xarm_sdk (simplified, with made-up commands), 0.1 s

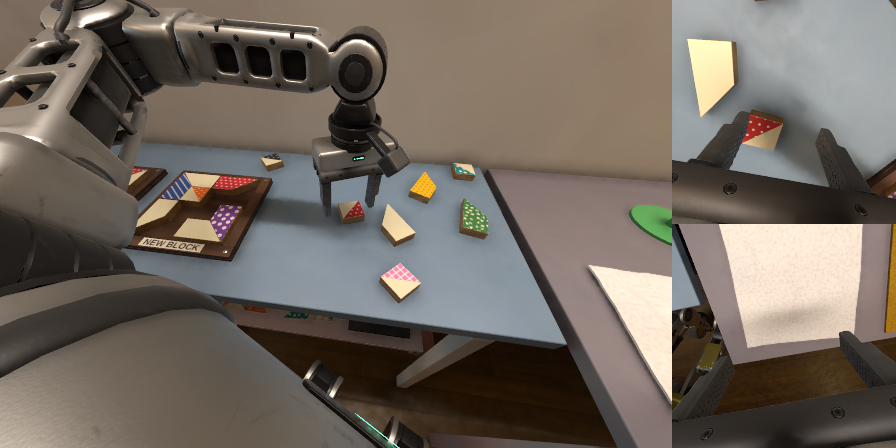R 390 -380 223, 0 0 -100, 44 -90 0, 110. L 371 179 74, -1 1 -100, -76 65 1, 70. Base. Head 32 48. Camera 107 42 350, 57 35 -74, 53 -85 0
right.set_servo_cartesian([390.2, -380.1, 222.9, -180.0, 0.3, 26.0])
right.set_gripper_position(850)
left.set_servo_cartesian([370.6, 178.8, 74.0, 179.4, 0.1, -130.9])
left.set_gripper_position(543)
base.move(0.0, 0.0, 0.0)
head.move(32.0, 48.1)

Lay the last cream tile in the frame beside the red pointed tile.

right.set_servo_cartesian([390.1, -380.0, 223.0, -179.9, 0.3, 26.0])
left.set_servo_cartesian([400.3, 125.6, 65.0, 179.9, -0.1, -124.9])
